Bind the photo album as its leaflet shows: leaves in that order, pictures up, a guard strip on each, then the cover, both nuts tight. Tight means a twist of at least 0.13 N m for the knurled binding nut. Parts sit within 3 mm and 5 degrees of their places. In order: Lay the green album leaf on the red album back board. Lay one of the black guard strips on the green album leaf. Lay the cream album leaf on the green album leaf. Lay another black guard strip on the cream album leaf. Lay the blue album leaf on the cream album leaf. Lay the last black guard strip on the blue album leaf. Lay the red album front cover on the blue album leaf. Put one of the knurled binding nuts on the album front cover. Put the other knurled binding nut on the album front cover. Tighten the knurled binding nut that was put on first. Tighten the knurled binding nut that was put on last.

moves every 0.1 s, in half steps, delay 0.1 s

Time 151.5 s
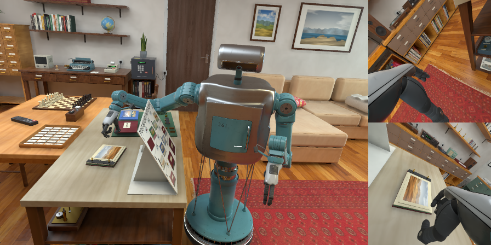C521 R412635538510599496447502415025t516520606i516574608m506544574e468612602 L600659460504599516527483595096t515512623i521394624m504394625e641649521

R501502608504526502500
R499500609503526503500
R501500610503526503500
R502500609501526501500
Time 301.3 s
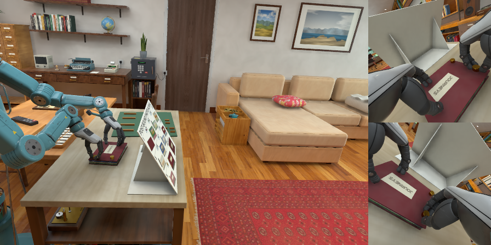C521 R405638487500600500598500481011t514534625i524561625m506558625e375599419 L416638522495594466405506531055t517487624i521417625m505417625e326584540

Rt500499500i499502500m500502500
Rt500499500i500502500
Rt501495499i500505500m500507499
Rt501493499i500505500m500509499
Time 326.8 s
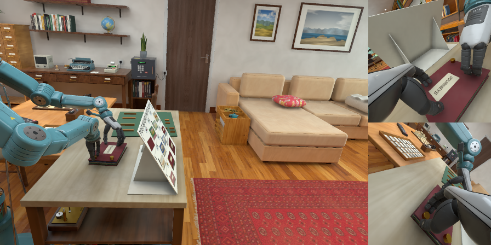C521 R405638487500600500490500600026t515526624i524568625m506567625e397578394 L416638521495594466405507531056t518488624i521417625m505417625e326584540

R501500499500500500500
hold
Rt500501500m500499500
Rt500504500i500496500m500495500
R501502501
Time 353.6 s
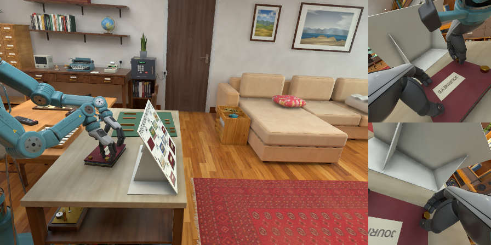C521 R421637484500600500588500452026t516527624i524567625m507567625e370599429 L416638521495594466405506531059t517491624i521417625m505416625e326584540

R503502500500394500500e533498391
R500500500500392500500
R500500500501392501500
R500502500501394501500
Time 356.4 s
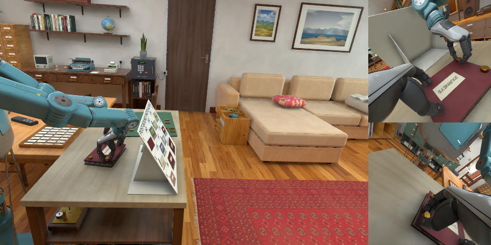C521 R421638483500600500402500519014t515531625i524560625m507560626e398567437 L416638521495594466405506531059t517491624i521417625m505416625e326584539

R501502501500506500500t500505499i499498500m499498499
R503502500499538499500t501514496i499497498m499495497e517516438
R503502500499572499500t501516496i498495498m500493497
R500500500501596501500i498493497m500493497
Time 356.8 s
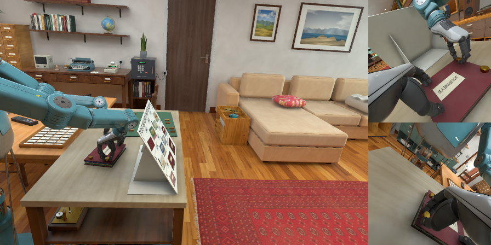C521 R421638483501600499407501536011t515533624i524558626m506559625e401571425 L416638521495594466405506531059t517491624i521417625m505416625e326584540

R500498500501608501500t502514495i498493497m500492496
R501498501503610500500t503516494i498492496m500491496
R501500501501608499500t503517494i499492497e485514395
R501498501503604500500e481512417
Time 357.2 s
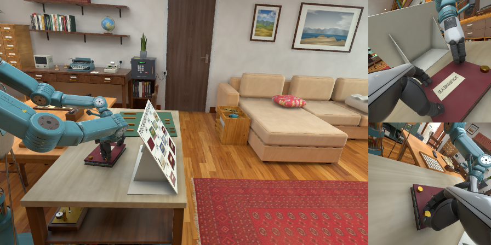C521 R421638483501600499448502586009t514534624i523558625m506559625e400576406 L416638521495594466405506531059t517491624i521417625m505416625e326584540

R500498500503598500500m499491496
R500498500503594500500
R501498501501594499500
R501498501501598499500
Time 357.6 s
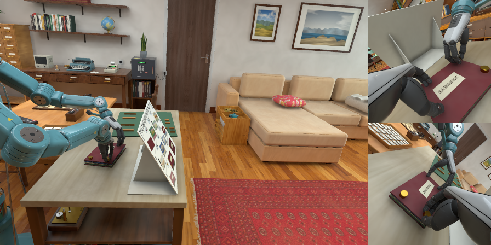C521 R420638483500600499525501597009t515535624i525558625m506559625e394581392 L416638521495594466405506531059t517491624i521417625m505416625e326584540

R503498503501604499500
R503498503501612499500
R504498502500616497500
R504498502500616497500
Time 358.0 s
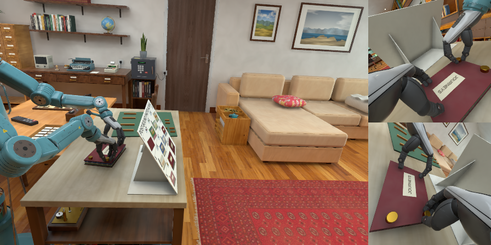C521 R420638483499600500579501561009t515535624i525558625m506559625e386590397 L416638521495594466405506531059t517491624i521417625m505416625e326584540

R503496500499616499500
R503496500499616499500
R503496500499588499500
R500496500499542499500
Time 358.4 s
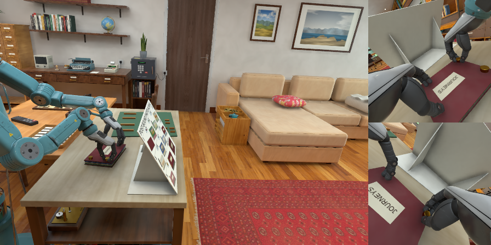C521 R421638483499600501598501482009t515534624i525558625m506558625e376598417 L416638521495594466405506531059t518491624i521417625m505416625e326584540

hold
Rt501514496m500493497
R501498499t501516495i497491497m500492497
Rt501511497i498493498m500494498
Rt500504499i500498499m500498499
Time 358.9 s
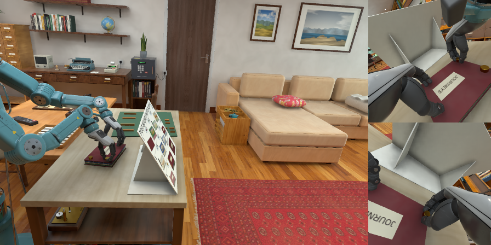C521 R421638483500600500593500464010t515534624i524558625m506558626e374598423 L416638521495594466405506531059t518491624i521417625m505416625e326584540

Rt500500499i501500500m500501500
Rt500499500i500501500
Rt500499499i500502499m500502499
Rt500499499i499502499m500502499
Rt500495500i500507500m499507500
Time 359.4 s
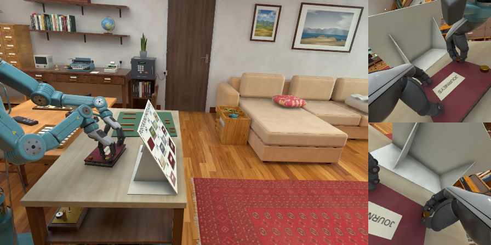C521 R421638483500600500593500464014t515531624i525560625m507560625e374598423 L416638521495594466405506531059t518491624i521417625m505416625e326584540

Rt500494500i499508500m500506500
Rt500496500i499505500
Rt500499500i499501500
R501500501500498500500
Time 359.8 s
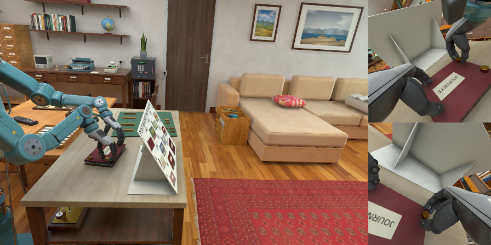C521 R421637483500600500593500465026t515526624i524568625m506567625e374598423 L416638521495594466405506531059t518491624i521417625m505416625e326584540

R501500501500488500500
R501502501500470500500e514498468
R500502500500436500500
R501500499500406500500
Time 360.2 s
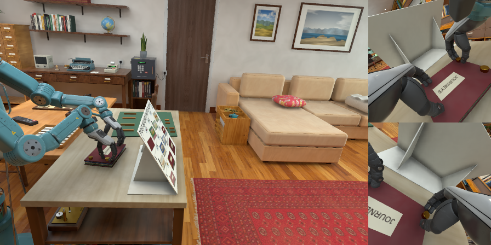C521 R421638483500600500597500474026t515526624i524567625m506567625e375598420 L416638521495594466405506531059t518490624i521417625m505416625e326584540

R501502499499392501500e540474399
R501500501500390500500
R501500501501388501500
R500500500503390503500
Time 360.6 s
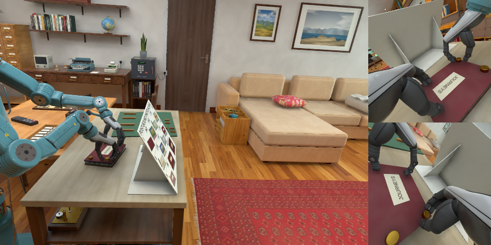C521 R421638483501600499589500545026t515526624i524567625m507567625e383593401 L416638521495594466405506531059t518491624i521417625m505416625e326584540

R503500500501396501500
R501500501501400501500
R503498500500406503500e551442502
R506498500501410501500
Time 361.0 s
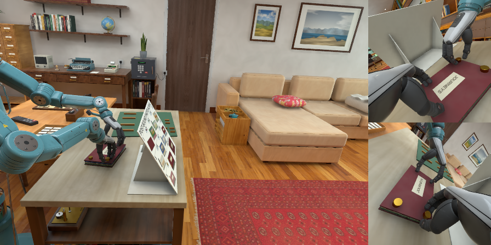C521 R420638483501600499533501594026t515526624i524567625m507567625e393582392 L416638521495594466405506531059t518490624i521417625m505416625e326584540

R507498502501410501500
R503498503503404503500
R501498504500400503500
R501500504501394501500
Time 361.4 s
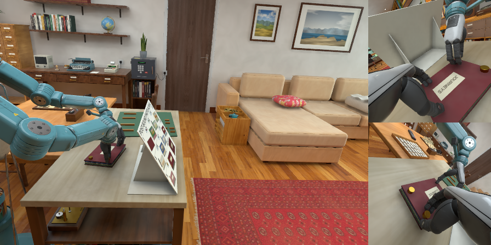C521 R421638483501600499468501595026t515526624i524567625m507567625e400575400 L416638521495594466405506531059t518491624i521417625m505416625e326584540

R500500503500392500500
R501500501500396500500
R501500501497402500500
R500498500497434500500
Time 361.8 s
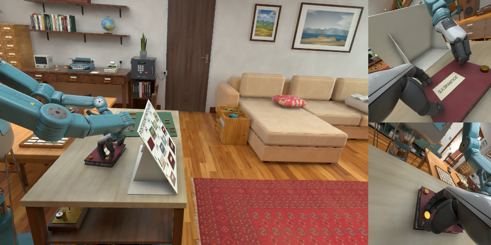C521 R421638483500600501411500546026t515526624i524567625m507567625e401571423 L416638521495594466405506531059t518491624i521417625m505416625e326584540

R500498500497472500500
hold
hold
hold
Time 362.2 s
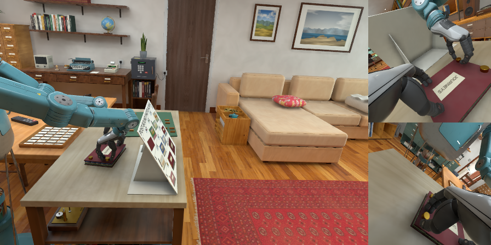C521 R421637483500600500402500518026t515526624i524567625m507567625e399567436 L416638521495594466405506531059t518490624i521417625m505416625e326584540

R503502500t500503500i500497500m500496500
Rt500504500i500496500
R503502500i500496500m500496500
Rt500503500i500496500m500496500
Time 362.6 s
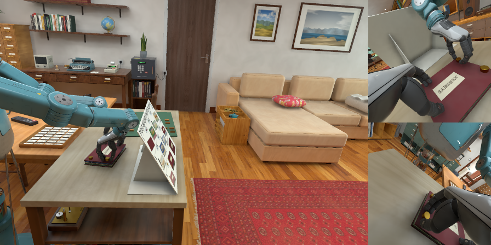C521 R421638483500600500402500518021t515529624i524565625m507564625e399567437 L416638521495594466405506531059t518490624i521417625m505416625e326584540

Rt500503500i500496500m500496500
Rt500503500i500496500m500495500
Rt500498500i500496500m500501500
R503502500500506500500i500495500
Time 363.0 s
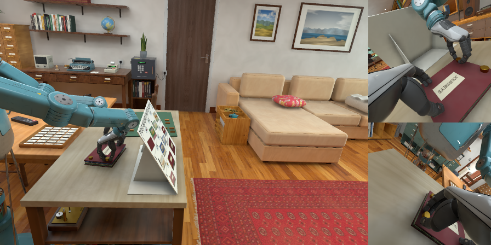C521 R421638483500600500402500519014t516531624i524560625m507561626e399567437 L416638521495594466405506531059t518490624i521417625m505416625e326584540

R503504500500536500500t500504499i500499500m500497499e517510441
R503502500500570500500t501511497i499496498m500493498
R501502499500592500500t501517496i498493497m499490497
R501500499500606500500t502517495i498492497m499490496
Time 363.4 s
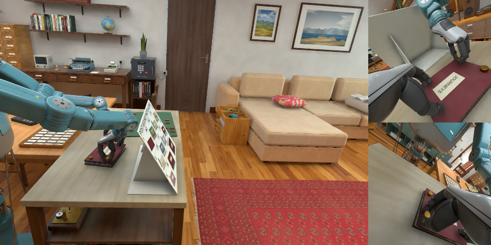C521 R421638483501600499413501550011t515533623i524559625m507560625e402571419 L416638521495594466405506531059t518490624i521417625m505416625e326584540

R500498500503610500500
R503498500503604500500e491508395
R503498500503598500500
R501500501503592500500t501514495e483508440
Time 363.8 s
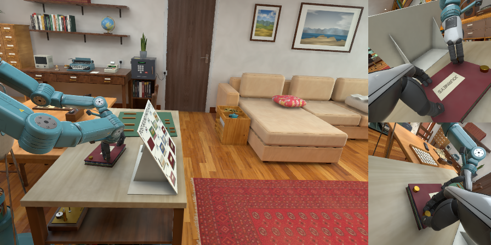C521 R421638483501600499462502593009t516535624i524558625m506559625e401574401 L416638521495594466405506531059t518490624i521417625m505416625e326584540

R500498500503588500500
R500498500500588500500
R501500501500590500500
R501498501501594499500
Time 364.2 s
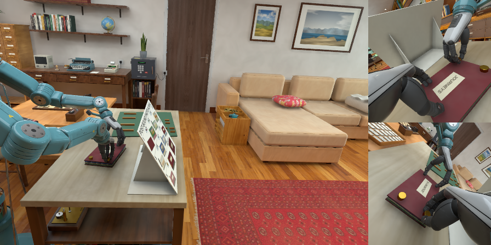C521 R421638483500600499526501596009t516535623i524559625m506560626e397576392 L416638521495594466405506531059t518490624i521417625m505416625e326584540

R503498500501604499500
R504498502501612499500
R503498500500616497500
R503498500500614497500
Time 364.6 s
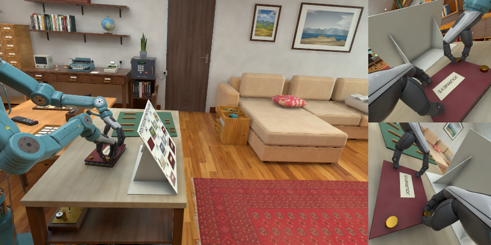C521 R421638483499600500584501554009t516535624i524559625m506559625e389588397 L416638521495594466405506531059t518490624i521417625m505416625e326584540

R503498500499614499500
R501498499499606499500e470516606
R500498500497568497500t500513495i498493497m500492496
R501496499497526497500t500515495i498492497m500491496
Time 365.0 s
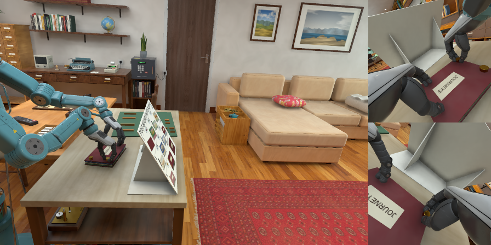C521 R421638483499600501597501476010t516534624i524559625m506559625e380596418 L416638521495594466405506531059t518490624i521417625m505416625e326584540

Rt500512496i499493498m500493497
Rt500514495i499493497m499492496
Rt500516495i498492497
Rt500508498i499496499m500496498
Rt500499500i500500501m501500500
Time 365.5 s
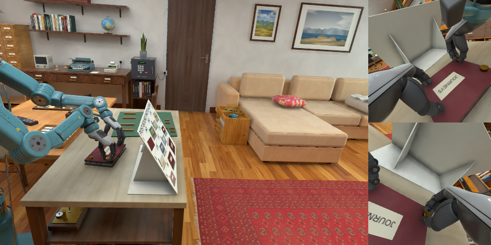C521 R421638483501600500593499464010t515534624i524558625m506558625e379596421 L416638521495594466405506531059t518490624i521417625m505416625e326584540

Ri500501500m501501500
Rt500499500i500502500m500501500
Rt500499499i500502499m500502499
Rt500498500i500503500m500503500
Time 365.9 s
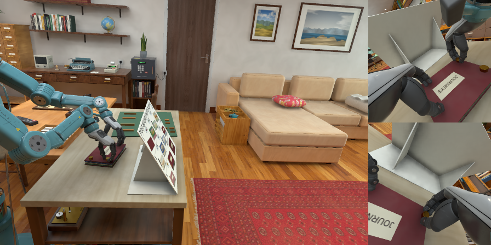C521 R421638483501600500593499464015t516531624i524561626m507560626e379596421 L416638521495594466405506531059t518490624i521417625m505416625e326584540

Rt500494500i500506500m500507500
hold
Rt500498500
hold
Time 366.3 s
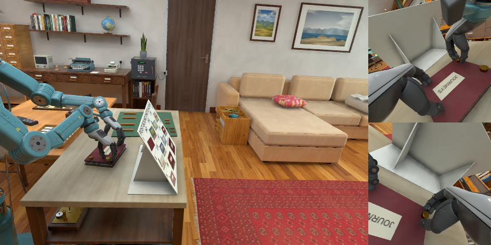C521 R421637483501600500594499465025t516526624i524566626m507566625e379596421 L416638521495594466405506531059t518490624i521417625m505416625e326584540

R500502500501494501500
R500502500500484503500
R501500501499458501500
R501500501500422500500
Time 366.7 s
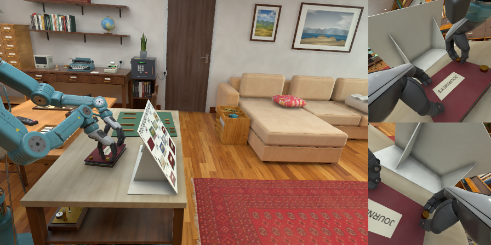C521 R421638483500600500595500470026t516526624i524567626m507567625e379596420 L416638521495594466405506531059t518490624i521417625m505416625e326584540

R501502499500398500500e536476400
R501502499501390501500
R501500501501390501500
R500500500501390501500
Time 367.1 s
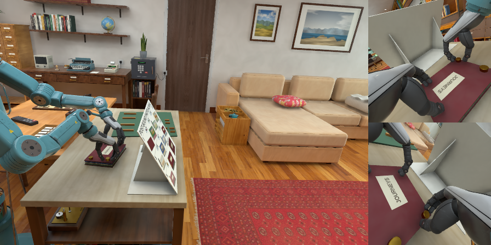C521 R421638483500600499594500534026t516526624i524567626m507567625e386591402 L416638521495594466405506531059t518490624i521417625m505416625e326584540

R500500500501392501500
R503500500501400501500
R503498500503406503500e548436494
R504498502503412503500
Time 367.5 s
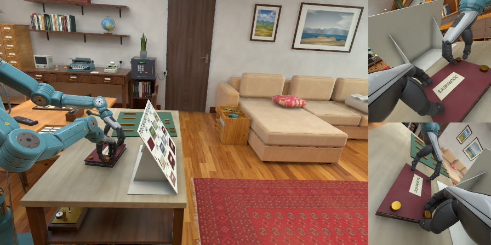C521 R420638483501600499543501590026t516526624i524567626m507567625e394580392 L416638521495594466405506531059t518490624i521417625m505416625e326584540

R506498500501418501500
R504500502500416503500
R503500503499410501500
R501498504501404501500
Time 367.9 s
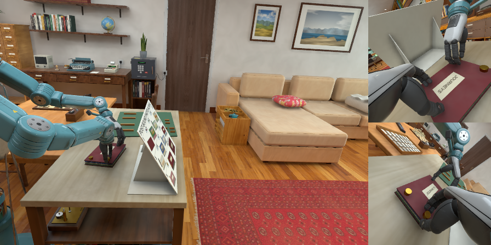C521 R421638483500600499483501598026t516526624i524567626m507567625e401572396 L416638521495594466405506531059t518490624i521417625m505416625e326584540

R500498503501396501500
R501498501501394501500
R501500501500398500500
R501502501499404499500
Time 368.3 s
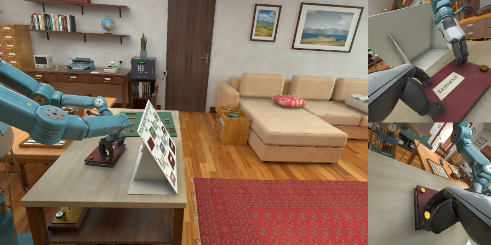C521 R421638483500600500421500562026t516526624i524567626m507567625e403571417 L416638521495594466405506531059t518490624i521417625m505416625e326584540

R500500500499432499500
R500498500497470500500
hold
hold
